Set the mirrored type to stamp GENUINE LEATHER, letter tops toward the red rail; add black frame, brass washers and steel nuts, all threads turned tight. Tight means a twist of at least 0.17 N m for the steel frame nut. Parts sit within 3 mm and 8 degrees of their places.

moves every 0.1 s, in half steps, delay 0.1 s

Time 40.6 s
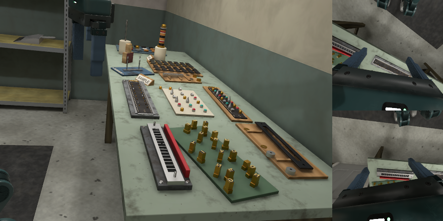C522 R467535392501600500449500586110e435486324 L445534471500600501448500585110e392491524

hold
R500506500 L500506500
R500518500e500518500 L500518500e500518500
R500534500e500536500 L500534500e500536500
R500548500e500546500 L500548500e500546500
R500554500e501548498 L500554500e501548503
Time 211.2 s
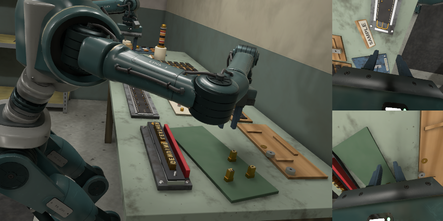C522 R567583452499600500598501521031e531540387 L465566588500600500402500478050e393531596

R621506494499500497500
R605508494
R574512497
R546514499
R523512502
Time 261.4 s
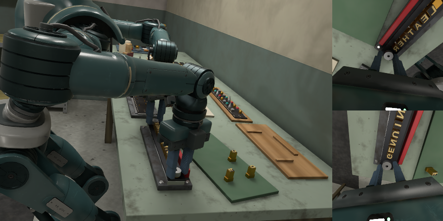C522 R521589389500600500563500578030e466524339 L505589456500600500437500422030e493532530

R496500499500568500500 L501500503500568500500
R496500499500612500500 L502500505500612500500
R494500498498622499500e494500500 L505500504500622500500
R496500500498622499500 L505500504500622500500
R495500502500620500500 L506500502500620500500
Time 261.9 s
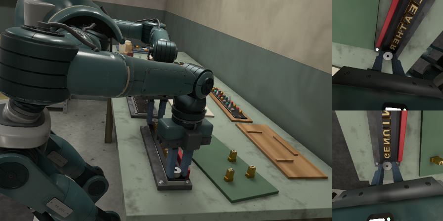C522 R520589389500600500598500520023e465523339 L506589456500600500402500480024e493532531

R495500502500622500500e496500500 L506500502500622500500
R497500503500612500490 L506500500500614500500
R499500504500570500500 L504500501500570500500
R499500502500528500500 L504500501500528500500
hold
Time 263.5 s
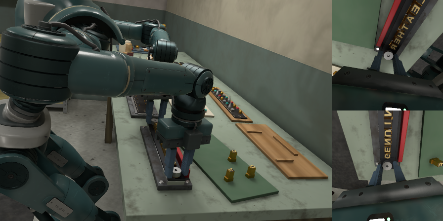C522 R521589389500600500578500562031e466524339 L505589457500600500422500437030e493533531

R500500500500478500500 L501500498500478500500
R498500499500566500500e494502498 L502500501500566500500
R496500499500612500500 L505500504500612500500
R496500499500620500500 L505500504500620500500
R496500500500620500500e494498500 L506500502498620499500
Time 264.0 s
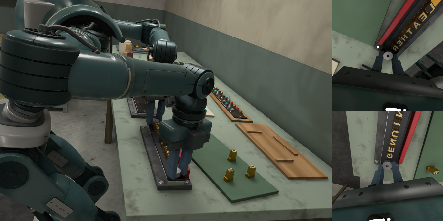C522 R520589389500600500591500541023e465523339 L505589457500600500409500459024e493533530

R495500502498620499500 L506500500498620499500
R495500502497622501490 L506500500500622500500
R497500503500604500510e499502502 L504500500500604500510
R499500502500522500508 L502500501500522500506
R503498499500434500500 L499500502500434500500
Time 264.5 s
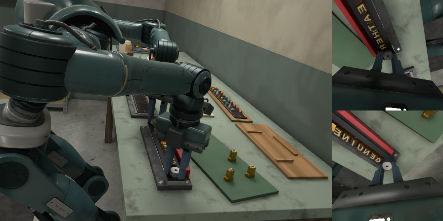C522 R519589389500600500585500447031e464523339 L506590457500600500415500553028e493533530

R504498500502390501500e503504499 L496498500500390500500
R504500500502380501500 L496500500500380500500
R506502500500378500500 L496500500502378501500
R506502502500378500500 L496500500502378501500e500506500
R504500501500380500500 L496500499503380499500
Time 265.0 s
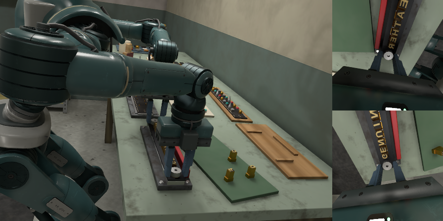C522 R521589389500600500590500544031e466523339 L505589457500600500410500456030e493533531

R502500501500398500484e501506498 L497500497501398498485
R500500500500478500500 L499500497500478500500
R498500499500566500500 L502500501500566500500
R496500499500610500500 L505500504500610500500
R496500499500620500500e494500500 L506500502498622499500
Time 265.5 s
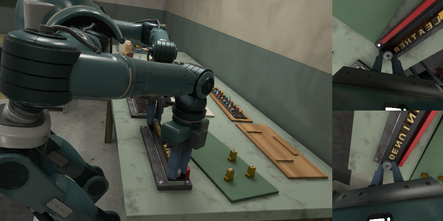C522 R521589389500600500580500560024e465523339 L505589456500600500420500440024e493533530

R496500500500620500500 L506500502498620499500
R496500500500622500500 L506500500500620500500
R495498502500620500500e496500500 L506500500500620500500
R497498503500604500510 L504500500500606500510
R499498502500522500507 L502500501500522500506
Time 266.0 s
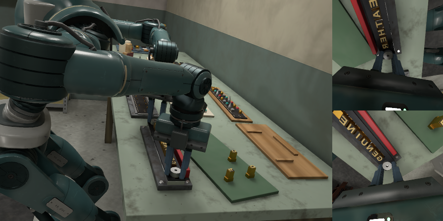C522 R519589389500600500590500456023e464523339 L506589457500600500410500544024e493532530

R503500499500434500500 L497500501500432500500
R505502498500388500500e504506500 L496500500500388500500
R504500500500380500500 L496500500500380500500
R504500500500380500500 L496500500500380500500
R504500501500380500500 L496500499500380500500e500508500
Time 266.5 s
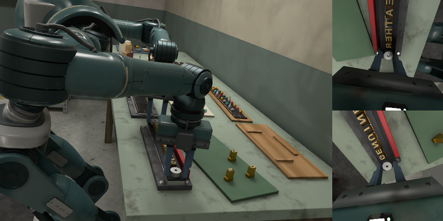C522 R520589389500600500597500522030e465523339 L506589457500600500403500477030e493532531

R506500502500378500500 L496500499502378501500
R504500501500394500485e504506500 L497500497502394501485
R500500500500476500500 L499500497500476500500
R498500499500568500500 L502500501498568499500
R496500499500612500500 L505500504498612499500
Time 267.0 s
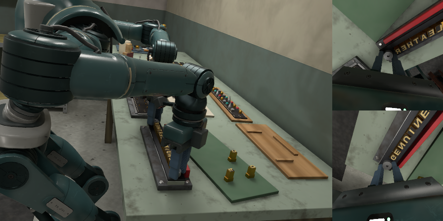C522 R521589389500600500565500576024e466523339 L505589456500600500435500424023e493533530

R496500499500620500500e496502500 L505500504500620500500
R496500500500622500500 L506500502500622500500
R495500502500620500500 L506500502500622500490
R495500502500622500500e496500500 L506500500500622500500
R497500503500612500500 L504500500500610500500
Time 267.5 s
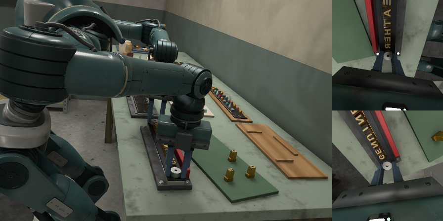C522 R520589389500600500597500475024e464523339 L506589456500600500403500525023e493533530

R499500504500570500500 L504500501500570500500
R499500502500526500500
L502500501500504500500
R501500503500500500500
hold
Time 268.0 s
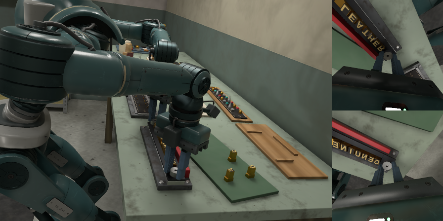C522 R519589389500600500578500437024e464523339 L506590456500600500422500563023e493533530

hold
R504500506500450500510 L499500497500450500510
R505500509500402500506e513506501 L498500495500402500508
R504500506502386501500e505508498 L497500497500386500500
R502500501502386501500 L498500499500386500500
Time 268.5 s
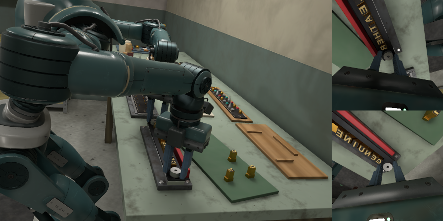C522 R520589390500600500597500478030e466524339 L506589456500600500402500522031e494532530

R501500498500386500500 L500500500500386500500
R500500500500388500500 L500500500500388500500
R500498500502392501500e498504499 L500500500502392501500
R500500500502408501483 L500500500502410501483
R501500498500478500500 L500500500500478500500
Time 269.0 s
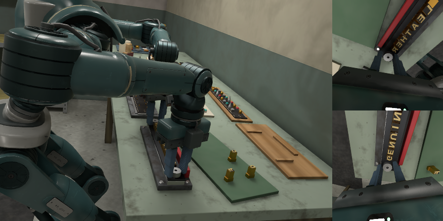C522 R520589390500600500570500571029e466524339 L506590456500600500430500429030e494533529

R500500500498554499500 L500498500498554499500
R500500500498594499500 L502498501500594500500
R500500500500596500500e498504499 L502498501500596500500
R500500500500562500500 L502498501500564500500
R500500500500522500500
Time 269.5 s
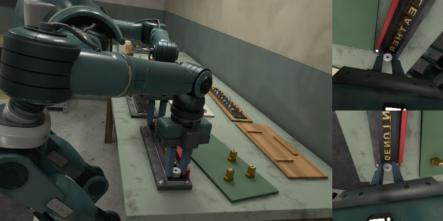C522 R520589390500600500596500527024e466524339 L506590456500600500404500472023e494532529

hold
R500500500500502500500
hold
hold
R500500500500544500500 L502498501498544499500
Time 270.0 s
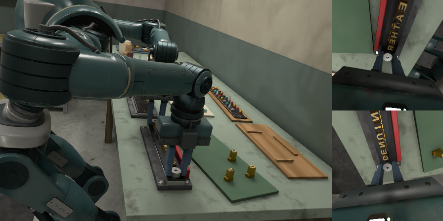C522 R520589390500600500597500523024e466524339 L506590456500600500403500476023e494532529

R500500500500588500500 L502498501498588499500
R500500500500606500500 L502498501498606499500
R499500502498600499500e504506501 L502498501500602500500
R499500502497562501500 L502498501500566500500
R499500502500524500500 L502498501500526500500
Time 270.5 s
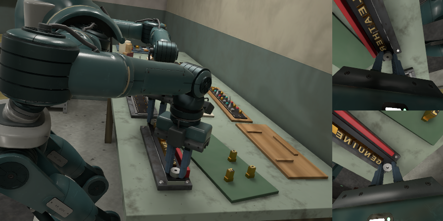C522 R520589390500600500586500450023e466524339 L506590456500600500413500550024e494532529

R500500500
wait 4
R498500499
hold
hold
R498500499499500502510 L500500500500502500510
R498500499499500502507 L500500500500502500506
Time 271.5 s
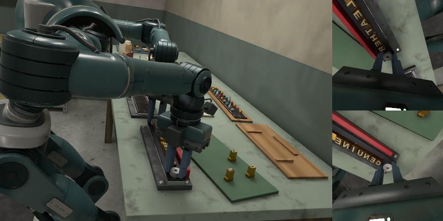C522 R520589390500600500585500448024e466524339 L506590456500600500414500552024e494532529

hold
hold
R500500500500482500500 L500500500501482498500
R500500500502448501500 L500500500501448498500
R500500500502418501500 L500500500500418500500e500508500
